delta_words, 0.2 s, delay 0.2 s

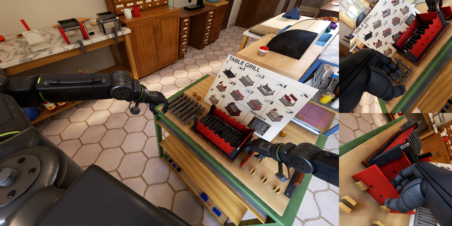R 361 565 260, 20 97 17, -67 1 74, 18, tips 13 24 105, 20 55 106, 5 55 106, -8 34 55, -18 33 50. L -39 425 377, 9 99 4, -90 10 -43, 16, tips 13 -25 104, 20 -53 105, 5 -54 105, -8 -34 55, -18 -33 50. Base. Head 29 49. Camera 639, 0 75 66, 100 0 0

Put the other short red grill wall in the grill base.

R right 0 close 12t500506500i500494500m500494500l500500500 L open 1t500499501l500500500 B500500500
